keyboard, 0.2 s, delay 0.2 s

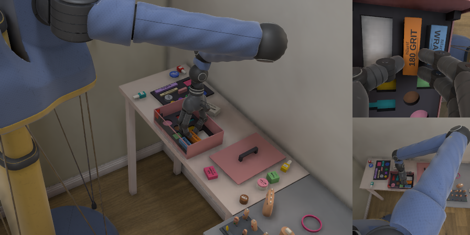R 120 1271 1386, -5 97 -22, -82 -16 -54, 19, tips 0 -22 176, 15 19 178, -15 20 178. Camera 1325, 3 65 76, 100 -4 0

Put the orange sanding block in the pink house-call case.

> d1 f5 x15
